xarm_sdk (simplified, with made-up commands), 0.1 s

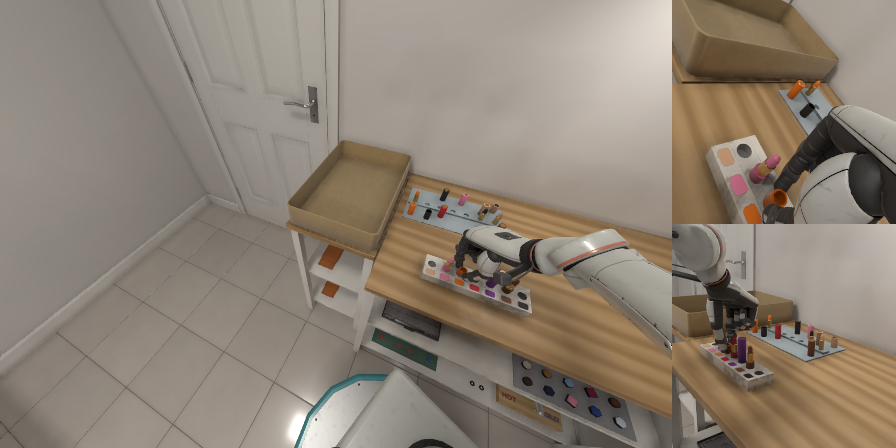R 473 200 57, 1 2 -100, 57 82 2, 6, tips 22 47 176, 22 84 178, 9 64 89, -15 61 79, -31 59 72. Base. Camera -5 213 611, 46 47 -75, 72 -70 0
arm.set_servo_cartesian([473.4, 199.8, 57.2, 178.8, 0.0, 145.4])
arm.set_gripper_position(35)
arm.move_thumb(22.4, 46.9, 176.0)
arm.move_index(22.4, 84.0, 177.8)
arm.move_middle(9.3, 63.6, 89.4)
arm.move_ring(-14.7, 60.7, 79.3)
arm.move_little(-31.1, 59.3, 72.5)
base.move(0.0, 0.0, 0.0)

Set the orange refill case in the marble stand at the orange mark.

arm.set_servo_cartesian([473.8, 200.4, 52.7, 178.8, 0.0, 145.3])
arm.set_gripper_position(0)
arm.move_thumb(23.5, 57.7, 173.1)
arm.move_index(24.3, 73.8, 174.2)
arm.move_middle(9.3, 63.6, 89.3)
arm.move_ring(-14.3, 60.6, 79.3)
arm.move_little(-30.4, 59.1, 72.5)
base.move(0.0, -0.1, 0.0)
